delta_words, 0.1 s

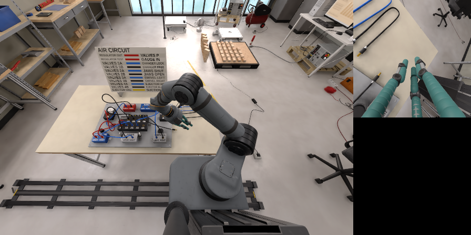R 81 708 389, 60 80 1, 80 -60 0, 24. Base. Head 0 57. Camera 839, 0 84 54, 100 0 0

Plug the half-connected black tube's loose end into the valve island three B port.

R down 37 tipaway 0
